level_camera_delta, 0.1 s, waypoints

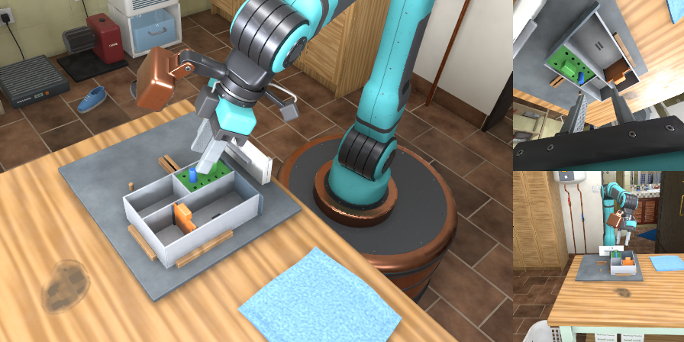R -54 510 543, -41 91 -11, 23 -2 -97, 40. Camera 659, 4 70 71, 100 -6 0

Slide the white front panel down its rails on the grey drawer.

R530506568501565498500
